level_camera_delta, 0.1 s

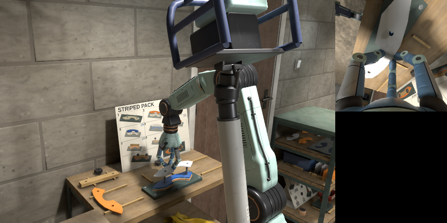R 21 547 1103, 0 100 -2, -64 2 77, 16, tips 0 -22 146, 10 9 143, -8 9 143. Base. Camera 1480, 1 27 96, 100 -2 0

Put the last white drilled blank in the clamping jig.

R498503500496501497484t500509496i499496499m502495498
